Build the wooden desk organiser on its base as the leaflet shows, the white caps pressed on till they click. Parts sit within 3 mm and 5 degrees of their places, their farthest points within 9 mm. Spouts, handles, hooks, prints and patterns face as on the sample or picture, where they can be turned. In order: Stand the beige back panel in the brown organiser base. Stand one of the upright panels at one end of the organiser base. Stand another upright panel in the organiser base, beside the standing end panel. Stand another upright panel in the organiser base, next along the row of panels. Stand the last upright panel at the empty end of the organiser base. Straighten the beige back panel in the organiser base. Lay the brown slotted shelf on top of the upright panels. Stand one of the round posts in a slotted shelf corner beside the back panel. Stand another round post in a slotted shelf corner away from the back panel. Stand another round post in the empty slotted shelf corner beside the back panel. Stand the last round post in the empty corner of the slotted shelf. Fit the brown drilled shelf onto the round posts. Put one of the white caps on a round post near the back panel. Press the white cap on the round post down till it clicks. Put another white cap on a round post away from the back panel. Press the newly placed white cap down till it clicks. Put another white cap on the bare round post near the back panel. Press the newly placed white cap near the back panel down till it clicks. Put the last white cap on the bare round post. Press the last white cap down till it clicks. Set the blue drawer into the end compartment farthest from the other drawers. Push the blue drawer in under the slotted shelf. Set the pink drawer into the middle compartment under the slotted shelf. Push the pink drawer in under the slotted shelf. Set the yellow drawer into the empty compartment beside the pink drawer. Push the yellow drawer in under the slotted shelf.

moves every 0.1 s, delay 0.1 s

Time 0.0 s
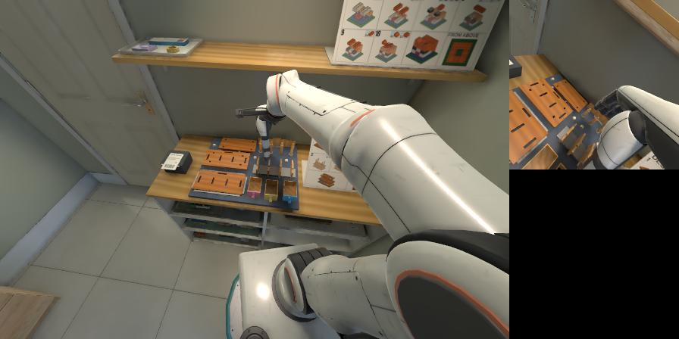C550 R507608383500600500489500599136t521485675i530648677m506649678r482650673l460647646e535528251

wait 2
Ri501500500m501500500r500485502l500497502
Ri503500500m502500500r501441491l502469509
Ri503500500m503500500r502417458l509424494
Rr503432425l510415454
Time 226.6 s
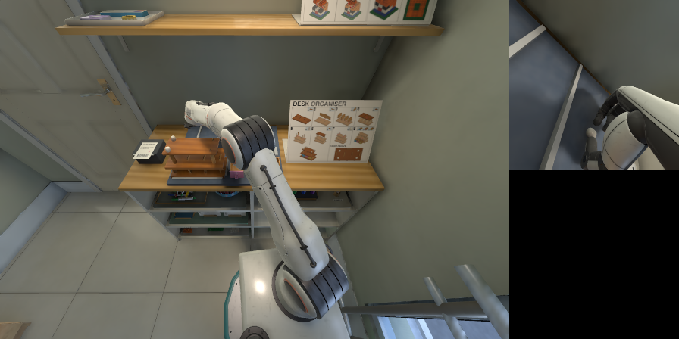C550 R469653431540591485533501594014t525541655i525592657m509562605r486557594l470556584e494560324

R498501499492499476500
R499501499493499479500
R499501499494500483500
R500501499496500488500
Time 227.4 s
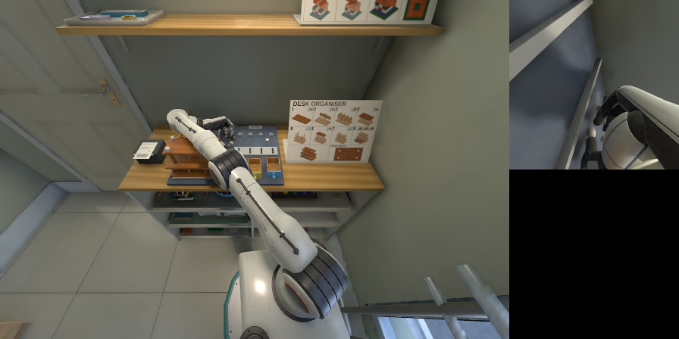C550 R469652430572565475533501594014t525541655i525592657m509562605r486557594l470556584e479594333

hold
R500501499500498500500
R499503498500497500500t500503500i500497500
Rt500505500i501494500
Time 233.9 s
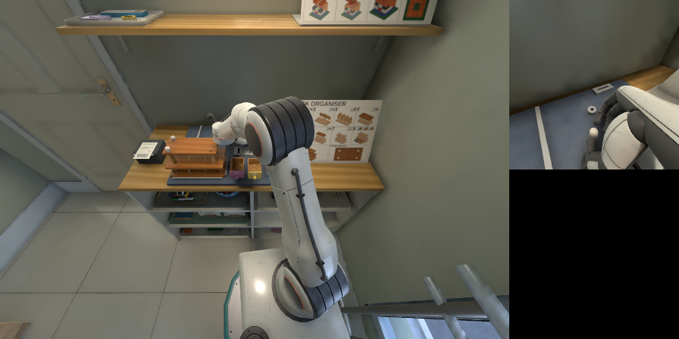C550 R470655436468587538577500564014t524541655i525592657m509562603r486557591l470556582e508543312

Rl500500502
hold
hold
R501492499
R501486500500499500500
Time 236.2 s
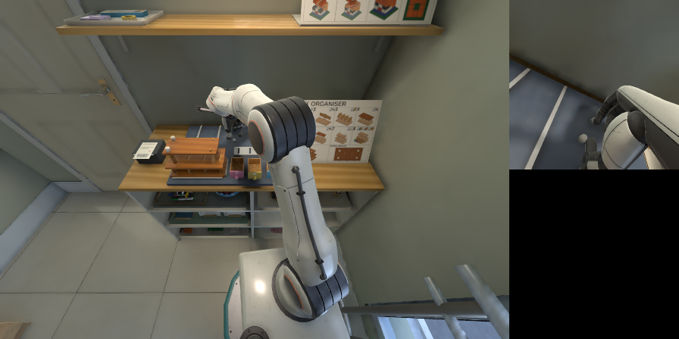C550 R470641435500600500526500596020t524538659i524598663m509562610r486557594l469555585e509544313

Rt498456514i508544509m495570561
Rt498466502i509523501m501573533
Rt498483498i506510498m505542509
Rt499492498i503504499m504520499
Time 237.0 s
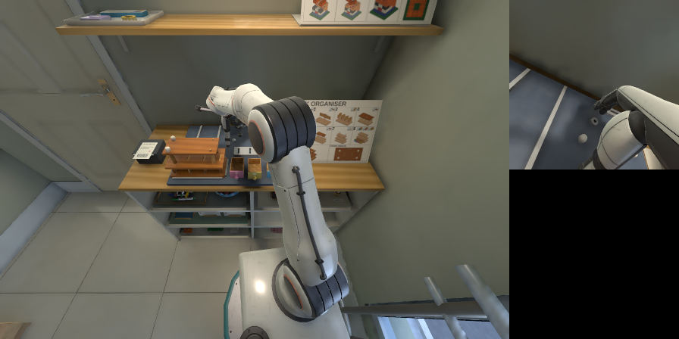C550 R470640435500600500526500596136t521488676i533645678m509645678r486557594l469555585e509544313

R501497499t500512500i501491499m500488500
R501505499t500511500i501491499m500488500
R501509499t500512500i500489500m500488500
R501508499t500512500i500487500m500488500
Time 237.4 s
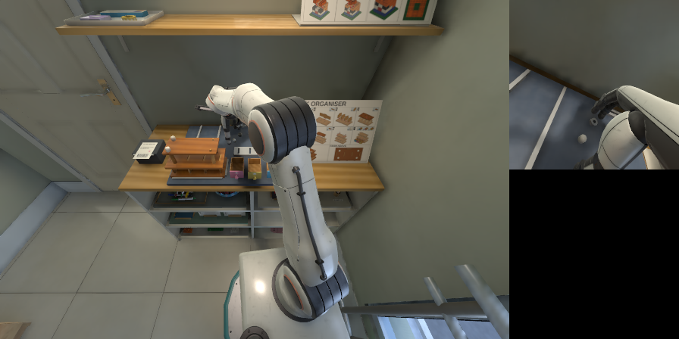C550 R470641435500600500526500596104t522504677i534630678m509629678r486557594l469555585e509544313

Rt500511500i500487500m500488500
R501500500t500510500i500488500m500488500
Rt500509500i500488500m500488500
R501499499t500509500i500488500m500488500
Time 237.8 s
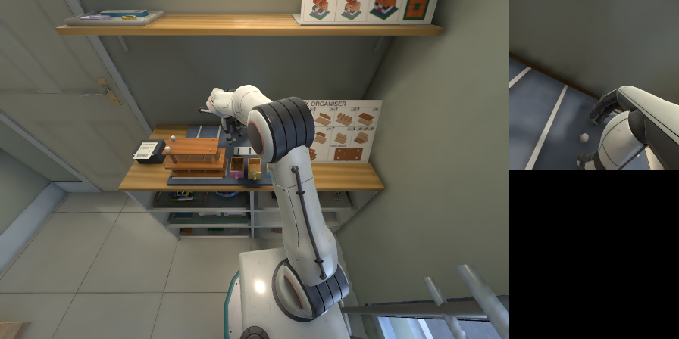C550 R470642435500600500526500596074t522518677i534613678m509613678r486557594l469555585e509544314

Rt500509500i500488500m500488500
Rt500509500i500488500m500488500
Rt500510500i500488500m500487500
Rt500510500i500488500m500488500
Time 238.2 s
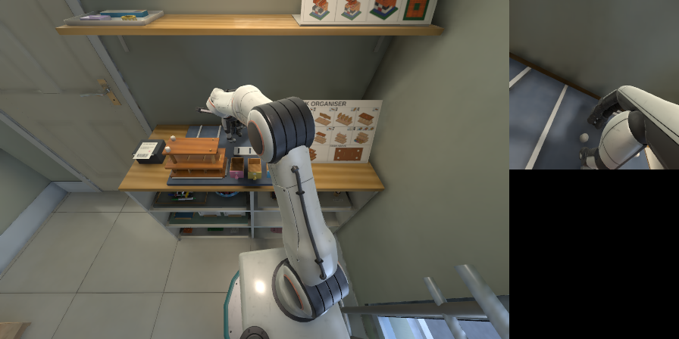C550 R470642435500600500526500596047t522529677i534598678m509597678r486557594l469555585e509544314

Rt500511500i500495500m500494500
Rt500511500i500495500m500496500
Rt500502499m500497499
Rt499500500i500499500m500499500
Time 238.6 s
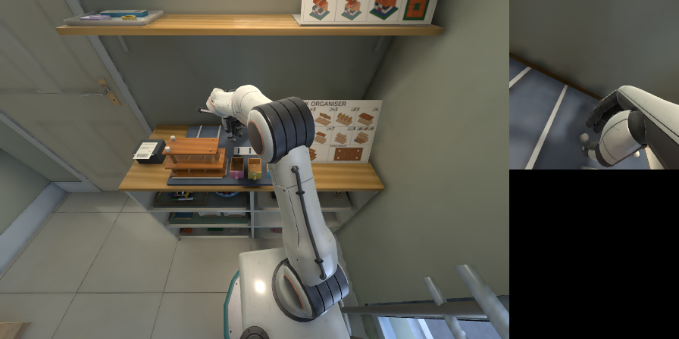C550 R470642435500600500526500596024t522543677i534588678m509588678r486557594l469555585e509544314

Rt499500500i500499500
R501503499t500505499i500498499m500499499r500500499l501500499
R500511499t500505500i500499500m500501500r500500501l501500500
R500516499t500503499i500499499m500499499r500500499
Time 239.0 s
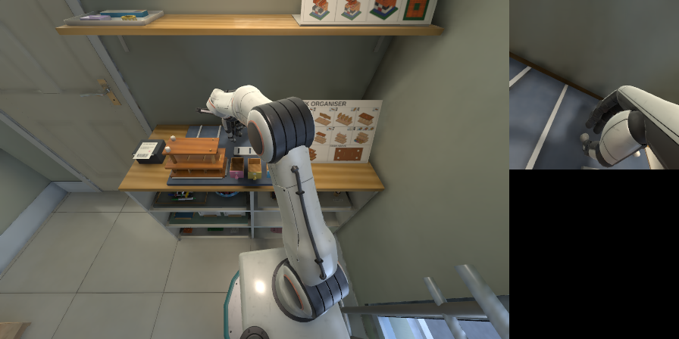C550 R470644435500600500526500596021t521544676i534586678m509586677r486557593l470555584e509544314

R501516499t500501500i500501500m500501500r500500501
R501510499
R501504499t500500501m500501501
hold
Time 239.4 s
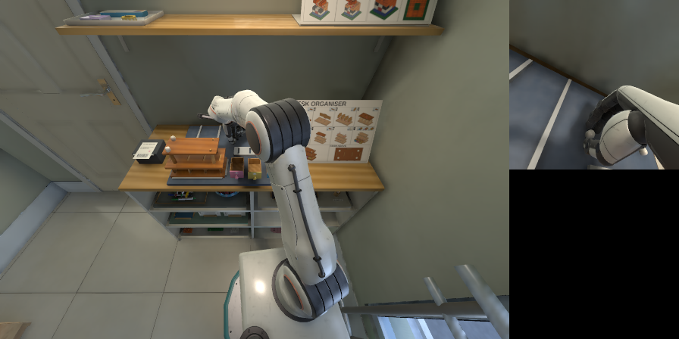C550 R470650435500600500526500596020t521546676i534587678m509587677r486557594l470555585e508546316

Ri500501500
Rt500505500i500496501m500495500
Rt500506500
Rt500506500i500495500m500494500
Rt500502500i500493500m500498500
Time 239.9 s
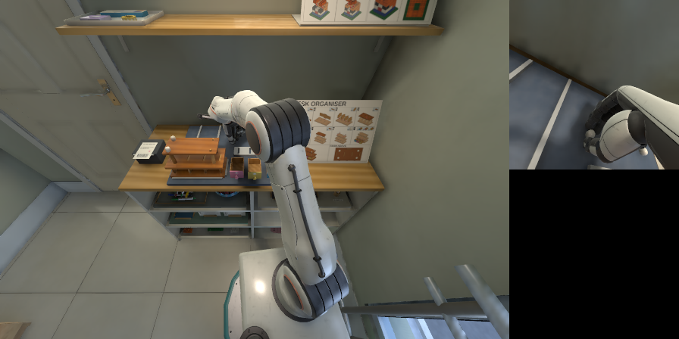C550 R470650435500600500526500596013t521550677i534584679m509584678r486557594l470555585e508546316

Rt500500499i500493499m500500499
Rt500505499i499498499m500497499r500500499
Rt501510497i499499498m500496498r500501497l500501498
Rr500500496l501500496
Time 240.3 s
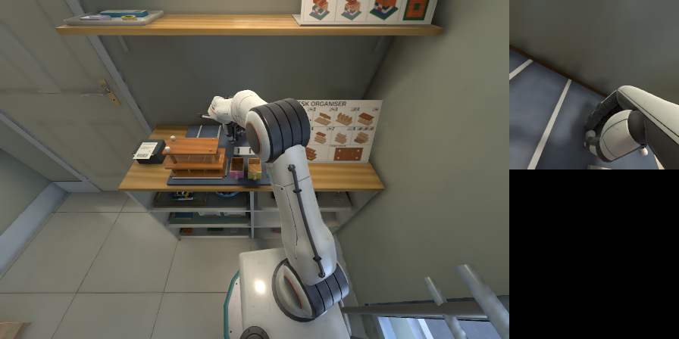C550 R470650435500600500526500596010t521549677i534579678m509583678r486557594l470555585e508546316

Rm500495498r500500496l501501496
Ri499497499r500500496l501501496
Rt500507498r500500496l501501496
Rr500501496
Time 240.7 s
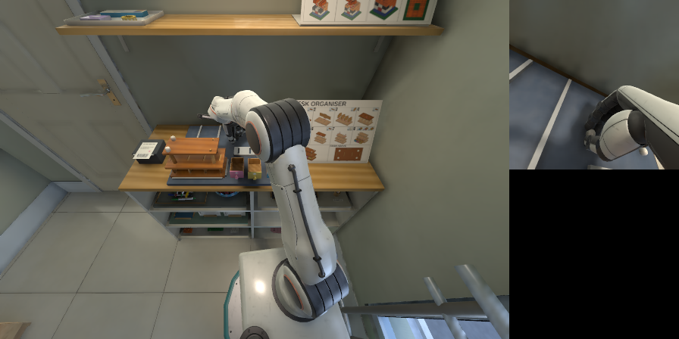C550 R470650435500600500526500596009t522552676i534581678m509583678r486557589l470556580e508546316

Rt500508498r500501496l500501497
R501494500r500501496l500501497
R501487500r499501496l500501497
R501475498r499501496l500501497
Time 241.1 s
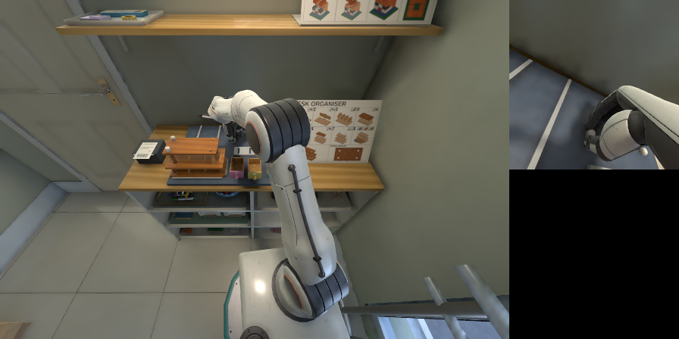C550 R470649435500600500526500596009t522552677i534581678m509583678r486558584l470558576e508546316

R500464496r499501497
R498458492500501500500t500509497i499496499m500494497r500502498l500501498
R496457488t500510497m499493497l500501499
R493458481500501500500r500502499
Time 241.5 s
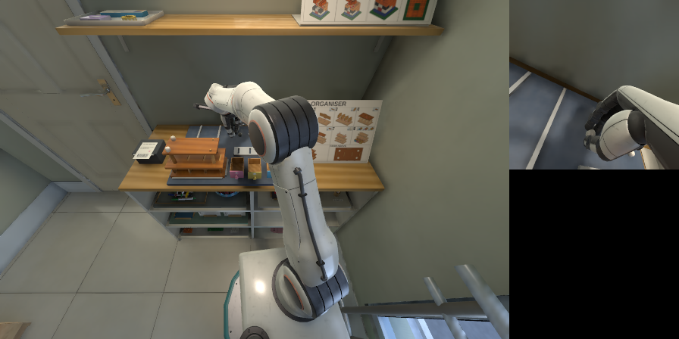C550 R469635434500600500527500596009t522552677i534581678m509583678r486559580l469559572e510542311

R491460473
R487464465499502500500
R485469459499503499500
R483475454499503499500
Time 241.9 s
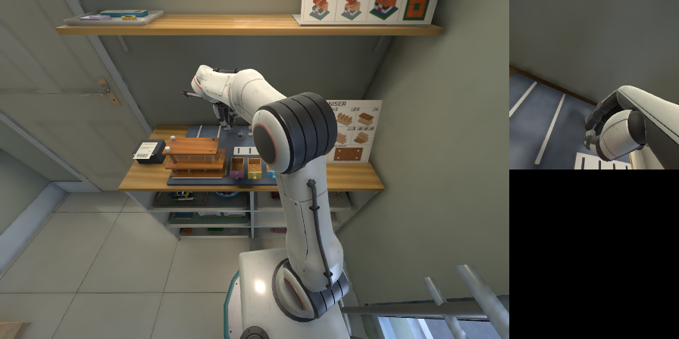C550 R465618423499600501529499596009t522552677i534581678m508583678r486561579l469560572e512536301

R482478452499503500500
R483483455499502500500
R485487460499502500500
R490494472
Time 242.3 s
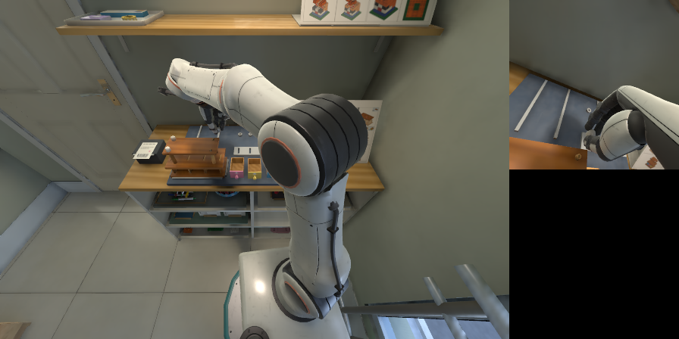C550 R457608403500600501533499594008t522552677i534581678m508583678r486561579l469560572e514531289

R495501484498501500500
R499505494
hold
hold
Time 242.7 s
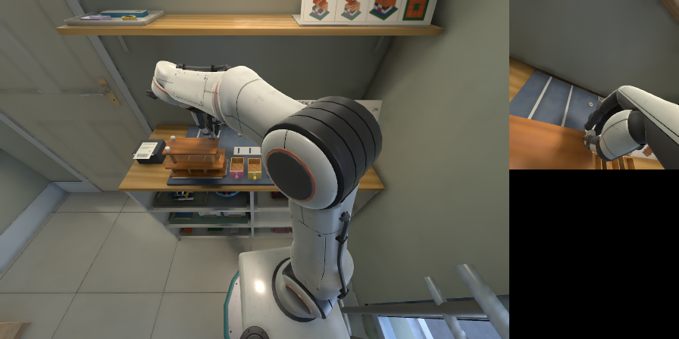C550 R453608395500600501535500594008t522552677i534581678m508583678r486561579l469560572e515530285

hold
R501500499
R501503498
R501507498t499510497
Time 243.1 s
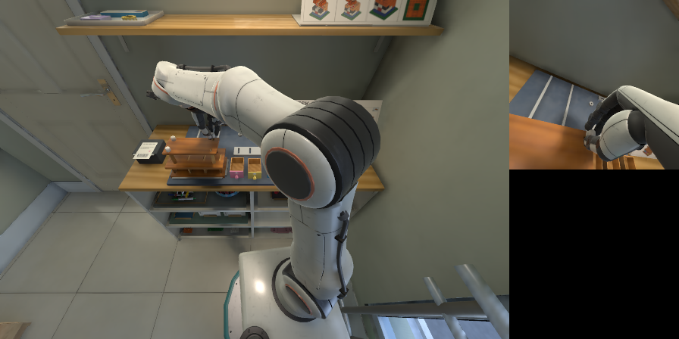C550 R453608395500600500535500594008t522552677i534581678m508583678r486561579l469560572e515530286

R501508498
R500507499
hold
hold
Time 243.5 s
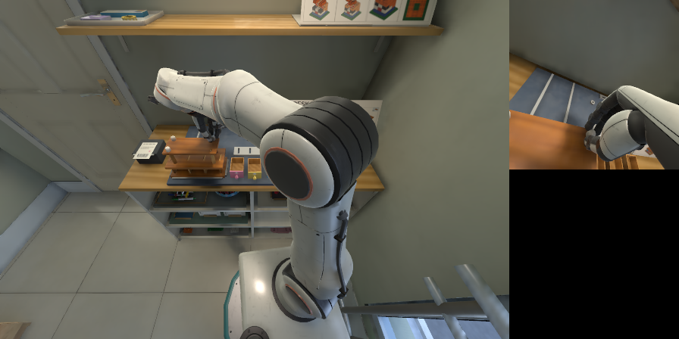C550 R453612395500600500535500594008t521552676i534581678m508583678r486561579l469560572e515530286

R502499499
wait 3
Rt500505499i500498500m500497499
Rt501500500i500499500m500499500
Rt500499500i500501500m500501500
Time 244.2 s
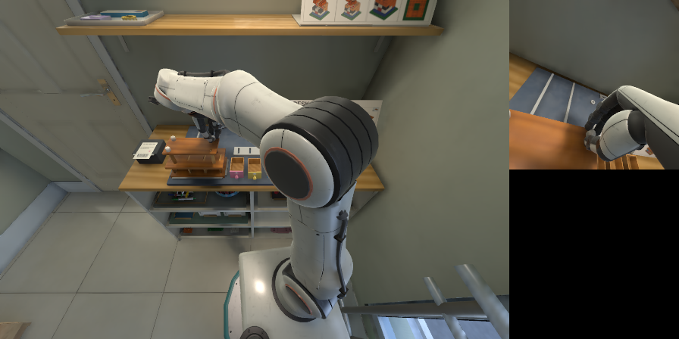C550 R453612395500600500535500594009t521552677i534581678m508583678r486561579l469560572e515530286

Rt500499500i500502500m500502500
Rt500498500i500503500m500503500
Rt500498500i500503500m500503500
Rt500497500i500504500m500503500
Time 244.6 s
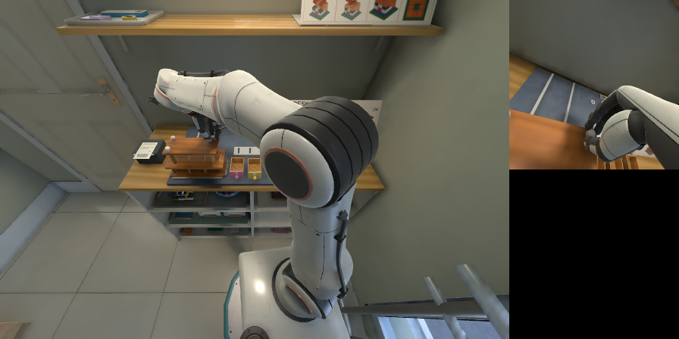C550 R453612395500600500535500594013t522549677i534583678m508585678r486561579l469560572e515530286

Rt500497500m500501500r500497504l500499502
Rr500497509l501497508
Rr500497509l501498505
R501497499m501500500r500499504l501498507
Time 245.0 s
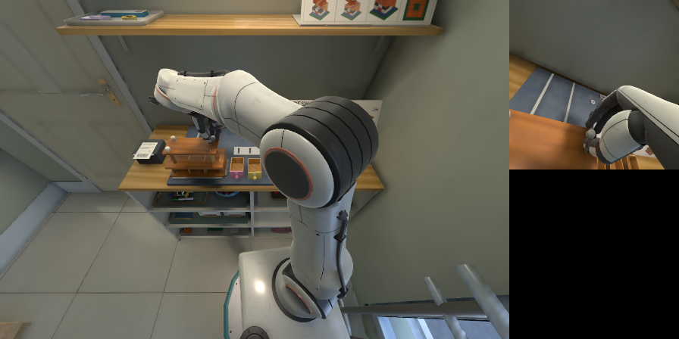C550 R453612395500600500535500594020t521546677i534587678m508587678r486558584l469558575e515530286

R502494499r500500503l501499506
R502492500r500500503
R502491500
R502493500r500500503
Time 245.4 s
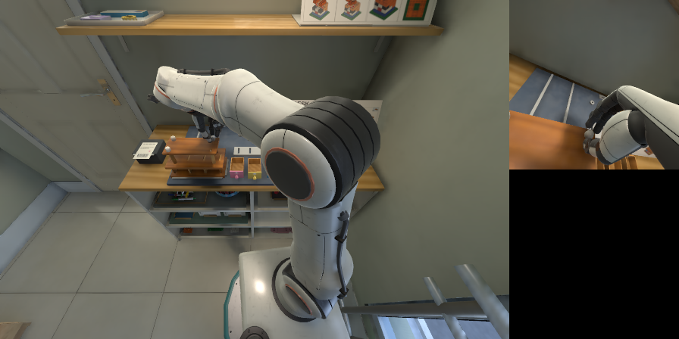C550 R453610395500600500535500594020t521546677i534587678m509587678r486557590l470556583e515530286

hold
R501498499r500500502
Rt500504500i500496500m500496500l500499501
R501499499t500506500i500494500m500494500
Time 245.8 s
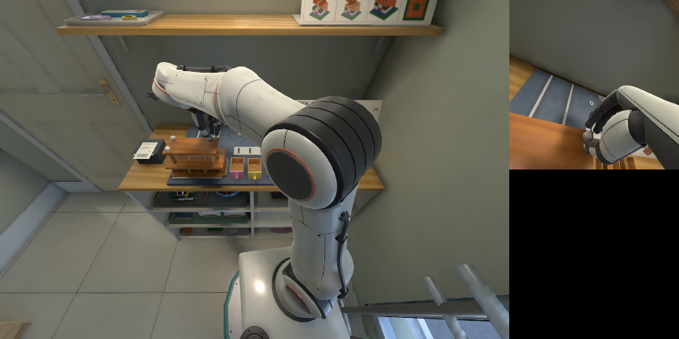C550 R453608395500600500535500594020t521546677i534587678m509587678r486557593l470556584e515530285

Rt500506500i500494500m500494500
Rt500505500i500494500m500494500
Rt500505500i500494500m500494500
Rt500505500i500494500m500494500
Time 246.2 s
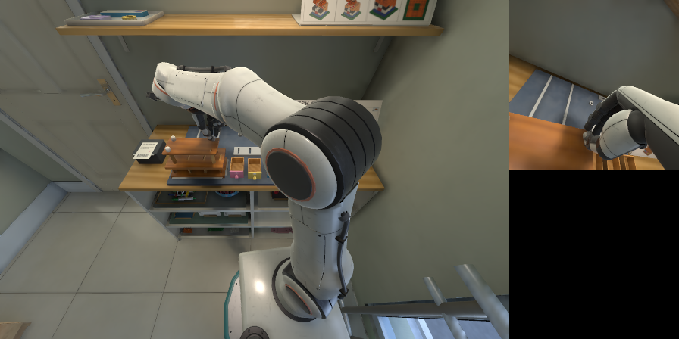C550 R453609395500600500535500594005t522553677i534579679m509579679r486557594l470555585e515530285

R501500499t500505499i500495499m500495499
R501504499t500505498i499496498m499496498l500501499
R502509498t500506498i499497499r500501497l501501497
R502514498t500506498i499497499m500497498r500500496l501501497
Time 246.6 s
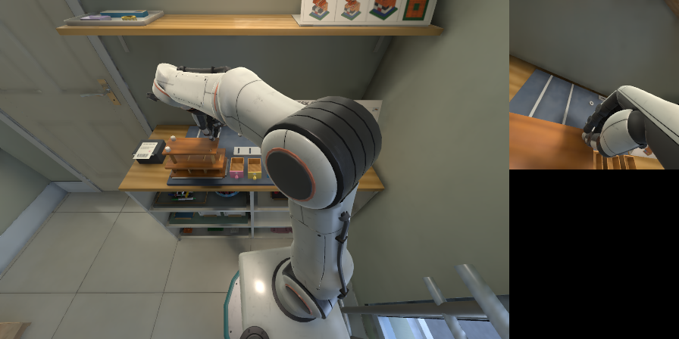C550 R453609395500600500535500594000t522557676i534574678m509574678r486557594l469556584e515530286

R502517498r500500496l501500497
R501516497r500501498l500500498
hold
R501516498
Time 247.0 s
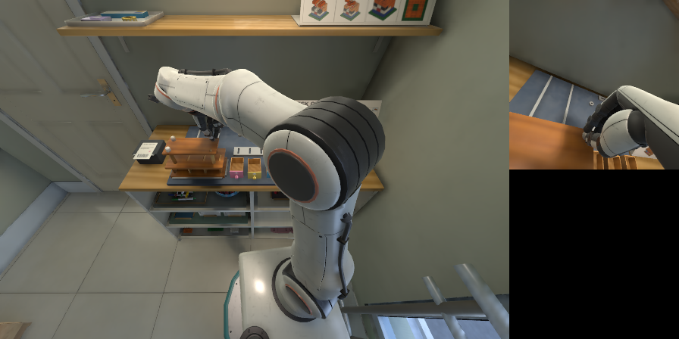C550 R453610395499600501534499594000t522558676i534574678m509574677r486558589l470556581e515530285

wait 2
R500512499
R500508499r499500499
R500504499l500500499
R500500500499500499500i499497499
